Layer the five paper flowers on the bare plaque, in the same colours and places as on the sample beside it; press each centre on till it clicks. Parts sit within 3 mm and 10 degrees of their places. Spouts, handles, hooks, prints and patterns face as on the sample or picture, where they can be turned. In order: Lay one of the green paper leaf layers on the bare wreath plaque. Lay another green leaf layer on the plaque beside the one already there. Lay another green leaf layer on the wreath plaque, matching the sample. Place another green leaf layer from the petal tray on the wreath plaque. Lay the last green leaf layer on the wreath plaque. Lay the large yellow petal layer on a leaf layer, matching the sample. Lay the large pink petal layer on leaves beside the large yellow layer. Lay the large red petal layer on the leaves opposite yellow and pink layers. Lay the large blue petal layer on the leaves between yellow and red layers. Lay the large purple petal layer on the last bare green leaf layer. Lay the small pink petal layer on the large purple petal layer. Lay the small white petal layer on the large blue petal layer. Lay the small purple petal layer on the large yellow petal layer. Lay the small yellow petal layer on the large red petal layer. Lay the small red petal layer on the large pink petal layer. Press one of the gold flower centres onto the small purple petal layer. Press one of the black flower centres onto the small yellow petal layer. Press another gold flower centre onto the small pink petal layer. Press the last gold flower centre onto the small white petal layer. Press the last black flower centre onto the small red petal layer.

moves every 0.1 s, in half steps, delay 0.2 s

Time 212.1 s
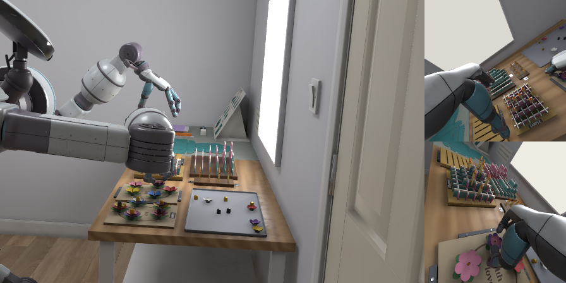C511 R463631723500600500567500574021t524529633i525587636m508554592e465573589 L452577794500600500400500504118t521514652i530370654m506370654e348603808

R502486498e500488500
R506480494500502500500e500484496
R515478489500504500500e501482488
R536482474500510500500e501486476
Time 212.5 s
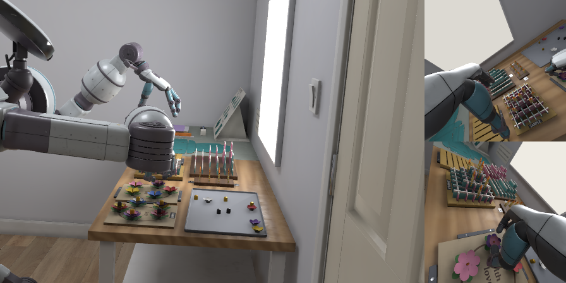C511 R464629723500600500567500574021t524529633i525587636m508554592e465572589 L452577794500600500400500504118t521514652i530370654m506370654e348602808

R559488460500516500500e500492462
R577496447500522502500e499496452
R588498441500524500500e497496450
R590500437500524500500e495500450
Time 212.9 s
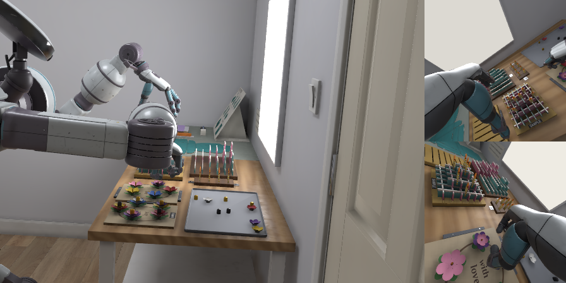C511 R472626717500600500573500568021t524529633i525587636m508554592e465569584 L452577794500600500400500504118t521514652i530370654m506370654e348603808

R588500439500524500500e495498454
R588500437500526500500e494498460
R588502439500526498500e496498466
R582504445500522498500e496500470
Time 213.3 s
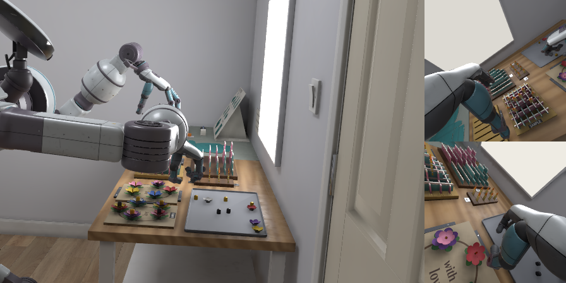C511 R490626704499600500584500555021t524529633i525587636m508554592e464569574 L452577794500600500400500504118t521514652i530370654m506370654e348602808

R567510454500518500500e495504476
R548514467500514500500
R527518480498508498500
R513520491498504498500
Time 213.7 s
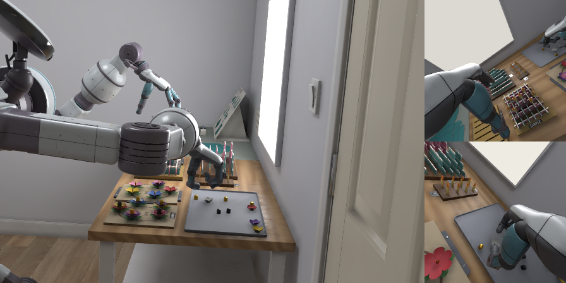C511 R505627694499600501591500542021t524529633i525587636m508554592e463569568 L453577794500600500400500504118t521514652i530370654m506370654e348603808

R506518496
R502512500
R500506500
hold
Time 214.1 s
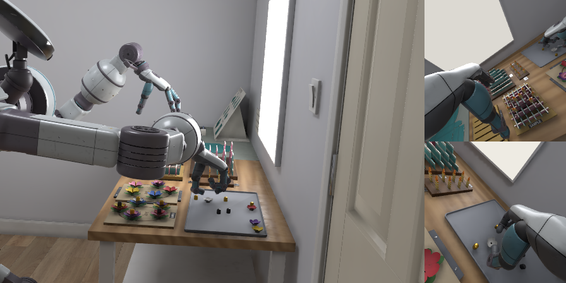C511 R508631692500600500592500539021t524529633i525587636m508554592e463571567 L452577794500600500400500504118t521514652i530370654m506370654e348602808

hold
R500506500500502500500
R498510500500504500500
R498518502500504500500
R498520502500504500500
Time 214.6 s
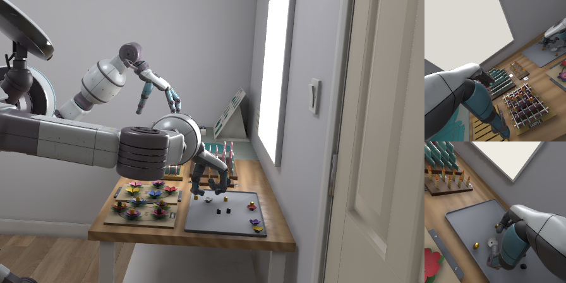C511 R508631692500600500592500539021t524529633i525587636m508554592e463572567 L452577794500600500400500504118t521514652i530370654m506370654e348602808

R500518500
R500512500
R500506500
hold
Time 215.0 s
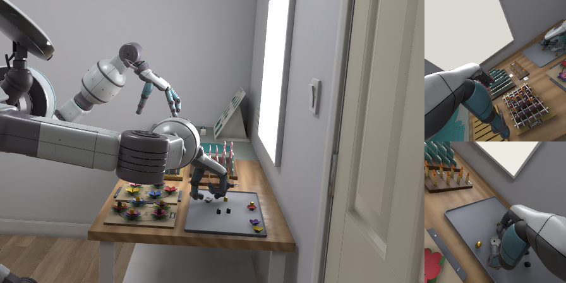C511 R508635692500600500593500536021t524529633i525587636m508554592e463574568 L452577794500600500400500504118t521514652i530370654m506370654e348602808

hold
Rt500502500i500498500
Rt500505500i501494500
Rt500505500
Ri501494500
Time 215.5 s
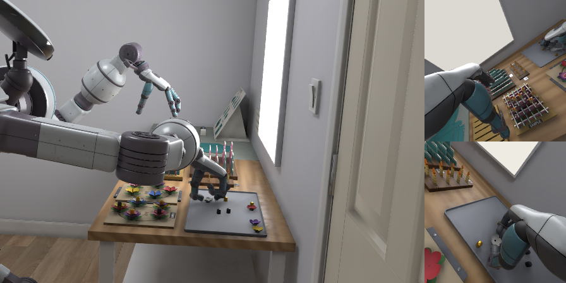C511 R508635692500600500593500536020t524530633i525586636m508554592e463575568 L452577794500600500400500504118t521514652i530370654m506370654e348602808

hold
Rt500497499i500499499
Rt500498499m500500498
Rt500500499i500498499m500500497
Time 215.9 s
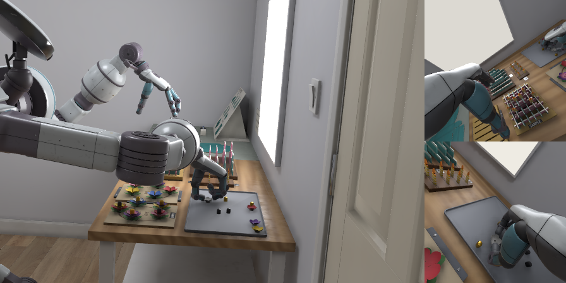C511 R508635692500600500593500536013t524534634i526580636m508554592e463575568 L452577794500600500400500504118t521514652i530370654m506370654e348602808

Rt500501500m500500497
Rm500500498
hold
Rt500501500m500500499
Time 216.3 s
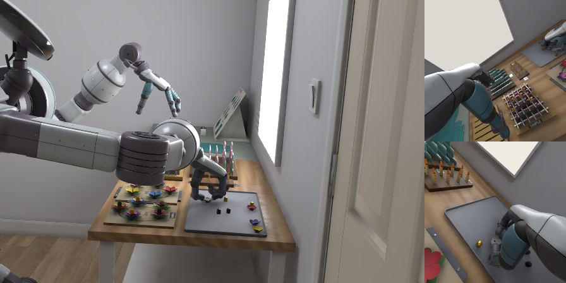C511 R508635692500600500593500536013t524532633i526579635m508554589e463575568 L452577794500600500400500504118t521514652i530370654m506370654e348602808

R500500500
R500498500
Ri500499500
R500496500e502490502
R500488500
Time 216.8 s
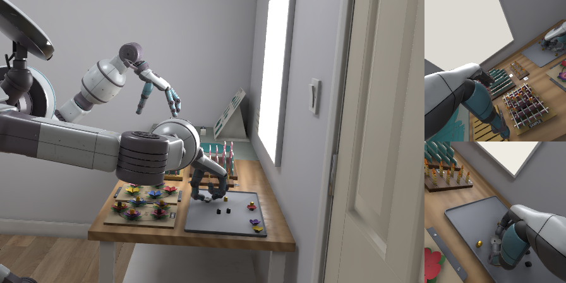C511 R508635692500600500593500536013t524533633i526579635m508554588e463574568 L452577794500600500400500504118t521514652i530370654m506370654e348602808

R500474500
R496462500t500501500
R488452499500498500500
R468454498500492500500i500498500e499472488
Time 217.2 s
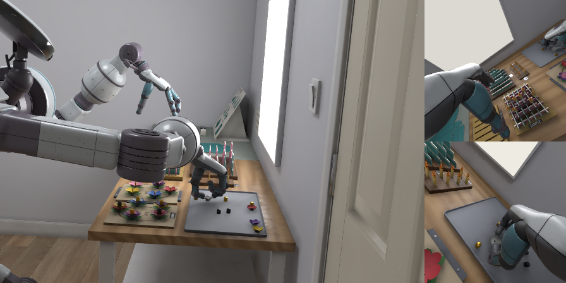C511 R508633692500600500593500536013t524533633i526579635m508554588e463572568 L452577794500600500400500504118t521514652i530370654m506370654e348603808

R440466498500486500500e497478480
R414484497500482500500t500501499e496488474
R398496496500478500500e494498470
R392498495500476502500e494498474
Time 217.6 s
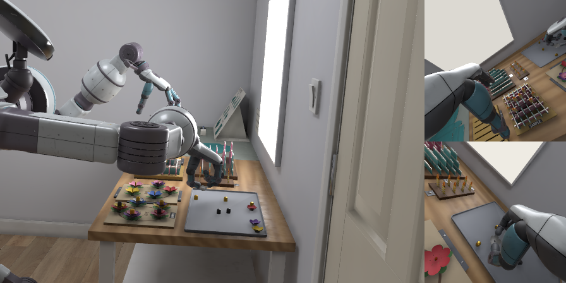C511 R501624692500600500591500541012t524534634i526578635m508554588e463568565 L453577794500600500400500504118t521514652i530370654m506370654e348602808

R388500495500476502500e495500480
R394502497500476502500t500501500e497502486
R406506498500478502500e497504490
R428508498500484502500i500498499
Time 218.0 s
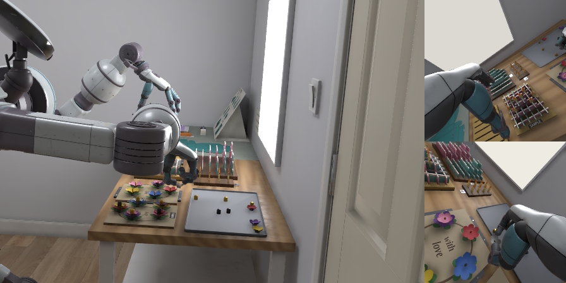C511 R480623691501600500584499554011t524534633i526578635m508554588e462567560 L452577794500600500400500504118t521514652i530370654m506370654e348603808

R452512497500490502500
R474512498498494502500
R488510499
R494508502
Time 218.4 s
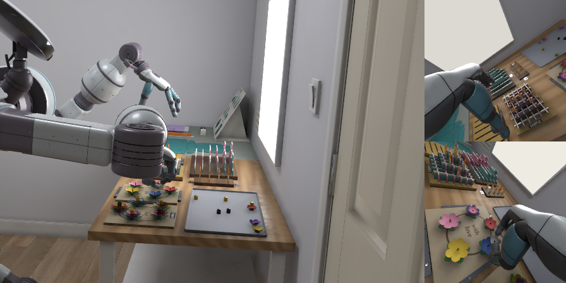C511 R465625690501600501577499564011t524534633i526578635m508554588e461569558 L452577794500600500400500504118t521514652i530370654m506370654e348602808

R498506500
hold
R502502500
hold
